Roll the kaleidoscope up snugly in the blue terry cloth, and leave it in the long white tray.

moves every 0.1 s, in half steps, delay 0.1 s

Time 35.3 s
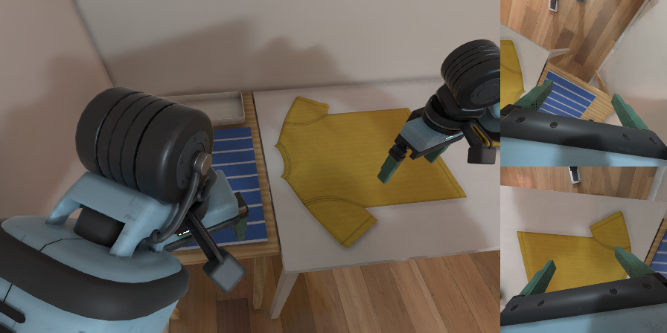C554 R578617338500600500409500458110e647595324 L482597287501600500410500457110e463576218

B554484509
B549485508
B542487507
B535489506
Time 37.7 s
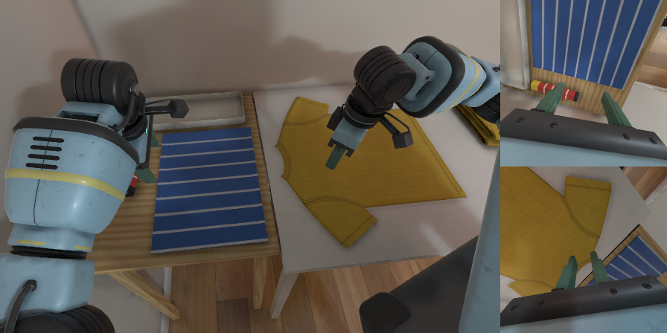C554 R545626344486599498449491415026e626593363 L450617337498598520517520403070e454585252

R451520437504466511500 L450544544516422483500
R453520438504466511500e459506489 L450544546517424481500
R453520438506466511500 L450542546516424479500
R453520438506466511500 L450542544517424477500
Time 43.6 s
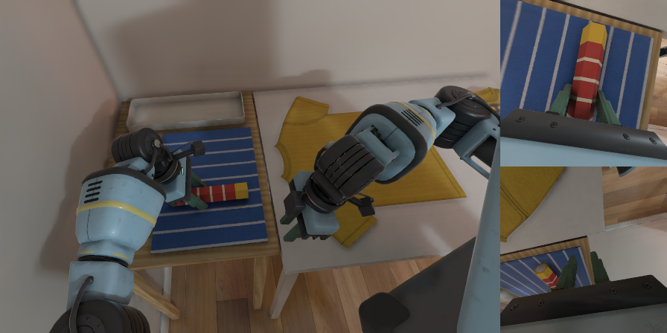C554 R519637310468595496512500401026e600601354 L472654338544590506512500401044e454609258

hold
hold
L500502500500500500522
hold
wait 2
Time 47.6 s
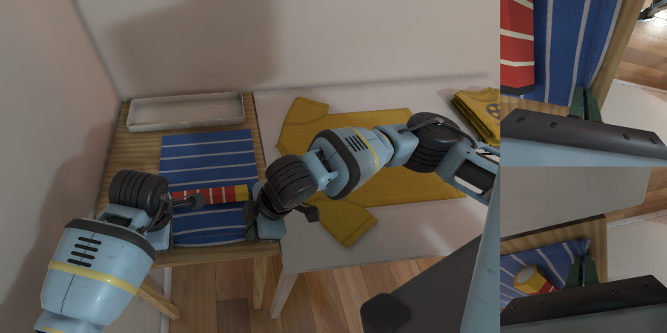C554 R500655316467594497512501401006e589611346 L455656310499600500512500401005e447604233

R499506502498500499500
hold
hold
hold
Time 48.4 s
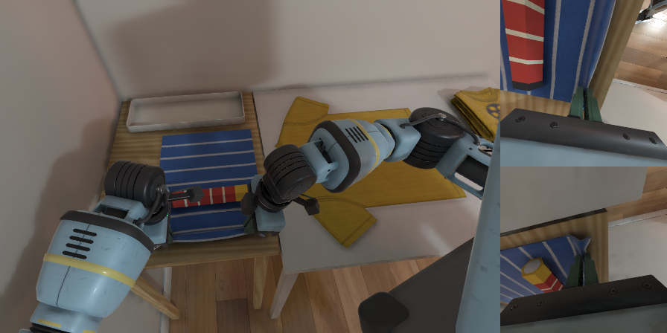C554 R499649318468595496512500401005e589608347 L455651311500600500512500401005e447602235

R496458533 L497456532
R495464541503500499500 L496464540502500501500
R495472548 L494472545
R494480550502502501500 L495478548504500502500
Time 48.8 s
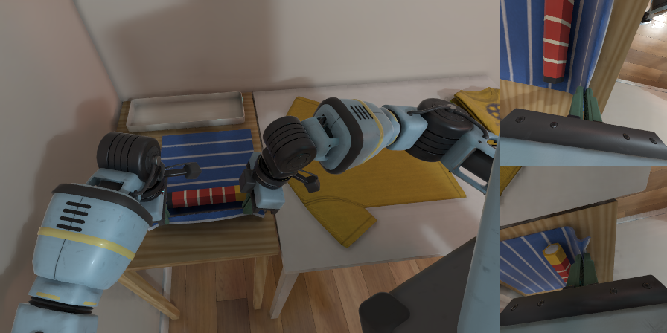C554 R499641326468595497512501401003e590603347 L454642319500600501512501401005e449598241

R494488554504502502500 L495486552
R494494554504502500500 L494494554504500500500
R494504554504502500500 L494504554506500501500
R492512553506502501500 L493512551506500501500
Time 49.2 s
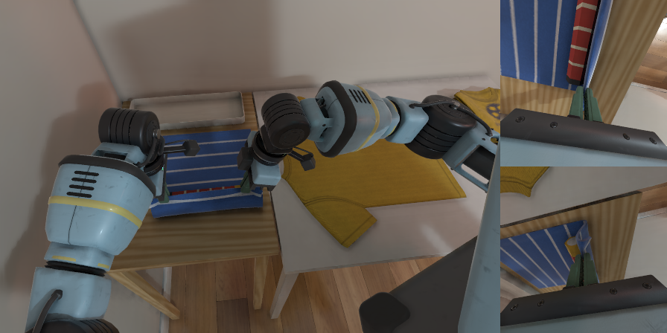C554 R497638338468595499511503401003e590601348 L453639330500600503512503401005e452597252

R493522551506502501500e502502501 L494522550506502502500
R494526543506502501500 L494526543506500502500
R497518527 L498518525
L499506508
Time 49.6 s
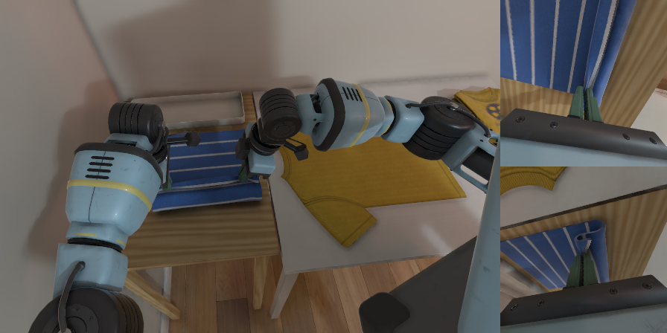C554 R496643348467594504509507401003e590602348 L451644340499600507512507401005e455599260

hold
R500500500
hold
R500500500500500500532 L500500500500500500530
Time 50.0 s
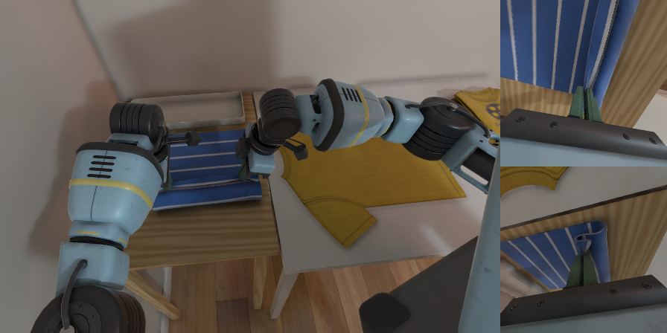C554 R496643348467594504509507401003e590602348 L451644341499600507512507401005e455599261

L500498500
R500498500
R499496502 L499496502
R498490504 L498490504
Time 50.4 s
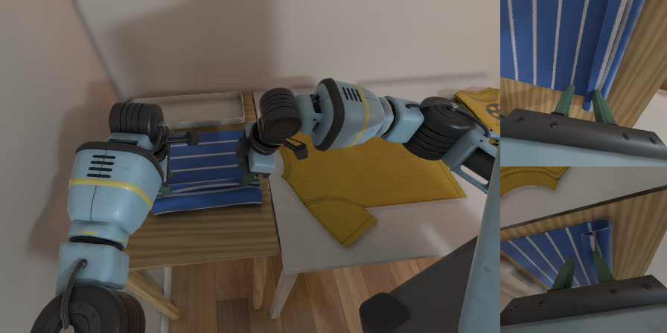C554 R496643348467594504509507401035e590602348 L451644341499600507512507401035e455599261

R499472508 L500472509
R502454510 L502456512503498499500
R519448506 L508456506509484500500
R538450497 L518470495516468498500e485490465
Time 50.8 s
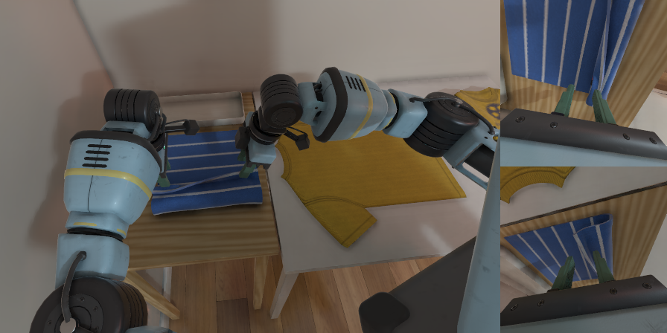C554 R496635350467594504510507401035e590599347 L451637343499600509515509401035e456596262

R565450487e556476537 L528488481527448492500e472502433
R585454476e573476543 L537500470536434487500e465516411
R593454473 L540504467540430483500e468520403
R593458471 L542506468540430478500
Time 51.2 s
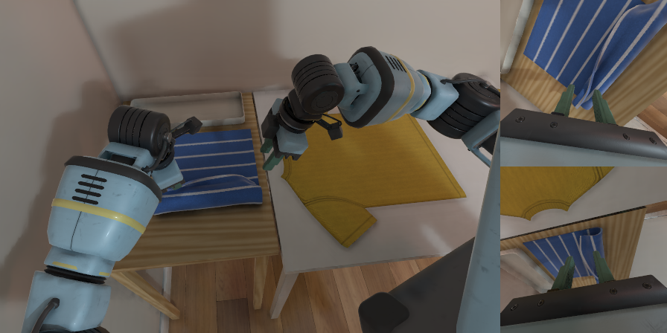C554 R512625346467594504509508401035e601594354 L458635338496595530554527420035e451596249

R593456473 L542504468541432472500
R585460476 L541506465540434467500
R550478485 L541508465543438462500
R516494494 L541514465542440457500
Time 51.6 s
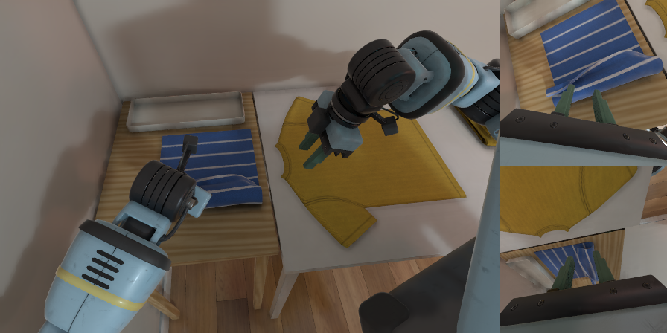C554 R531616341466594504509508401035e617591361 L467636331493583556590529468035e447602231

L538520467539446456500
L537520470536454457500
L526512481526472470500
L509504493509490489500
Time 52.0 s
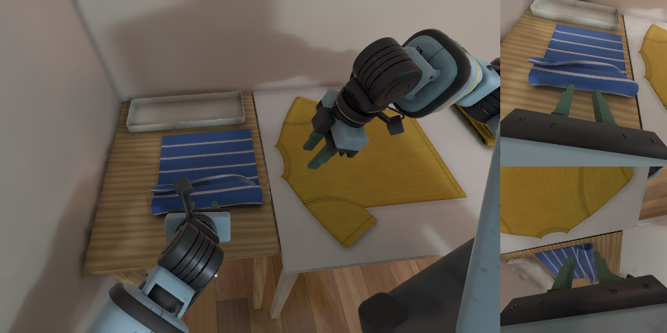C554 R531616340467594504509507401035e618591361 L476639324491566575599503510035e447607215

hold
hold
hold
hold
hold
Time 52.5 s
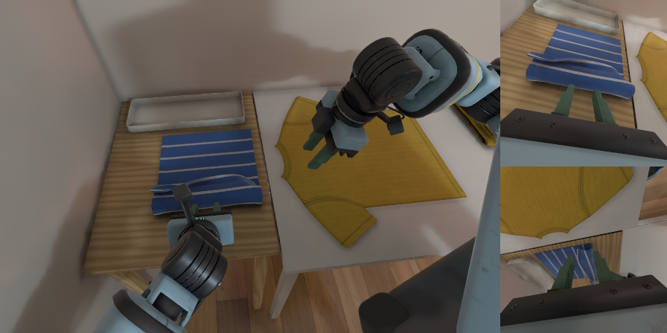C554 R531616340467594504509507401035e618591361 L476639324491565576599500512035e447608213

L497502501
hold
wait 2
L498534504500500500540
L499564508500500500540e499512506
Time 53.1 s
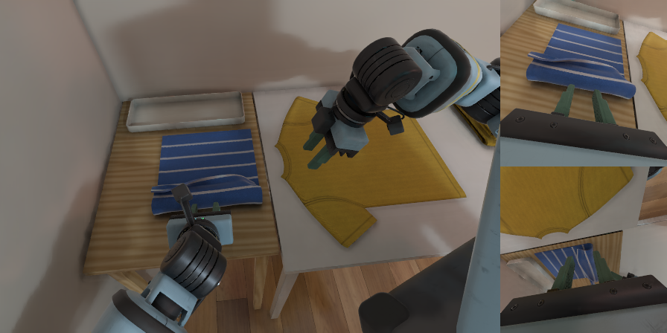C554 R531616341467594504509507401035e618591361 L476640324491565576599500512035e447608213

L499564513500500500540
L498542519500500500540
L498512530500500500539
L495484541
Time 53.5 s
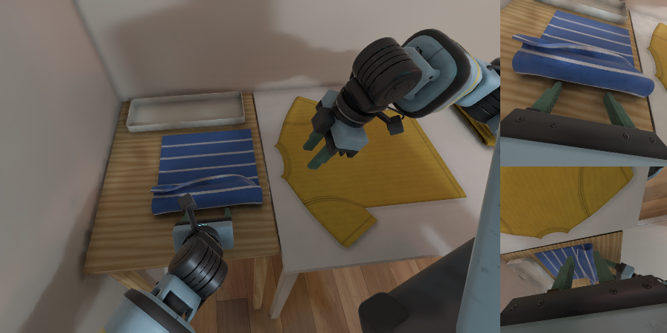C554 R531616340467594504509507401035e618591361 L475652327491565576599500512086e447611216

L495472548
L496474550
L495476552
L495478552
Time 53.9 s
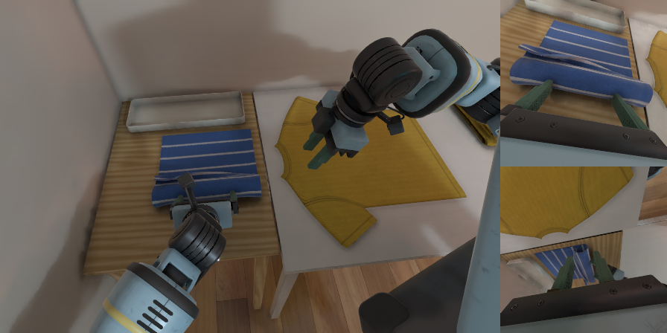C554 R531616340467594504509507401035e618591361 L474647336491565576599500512110e447611225

L494482554
L493490556e505496548
L493498556e507496549
L493504556e509498550
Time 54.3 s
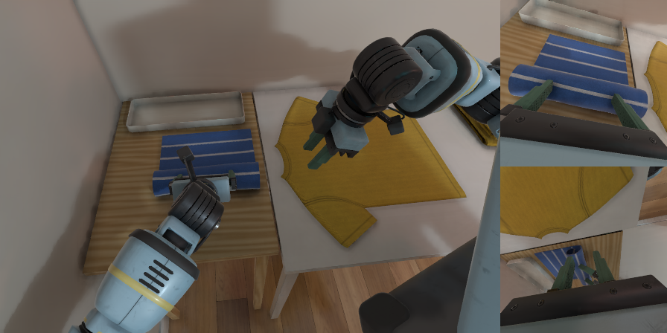C554 R531615340467594504509507401035e618590361 L473643349491565576599500512110e448611236

L492510558
L492520558
L494526554
L493526551
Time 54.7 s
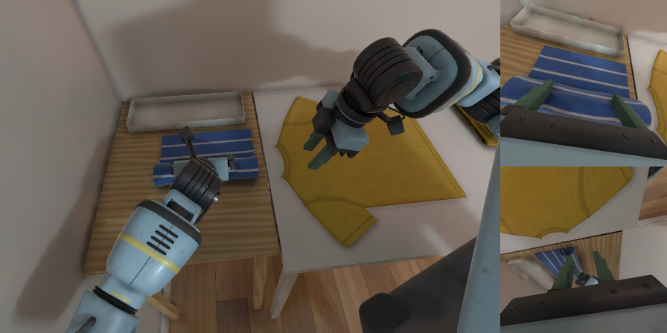C554 R531616340467594504509507401035e618591361 L471644361491564576599500512110e450611247

L493530551
L492532553
L493528551
L493518547
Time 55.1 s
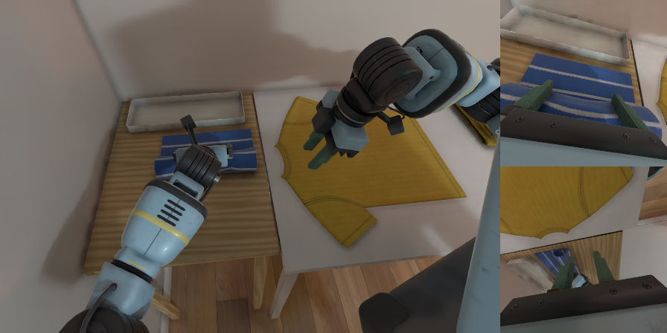C554 R531616341467594504509507401035e618591361 L470648373491564576599500512110e454614258

L495488533e514488528
L497456516e505472513
L501440494
L503446468
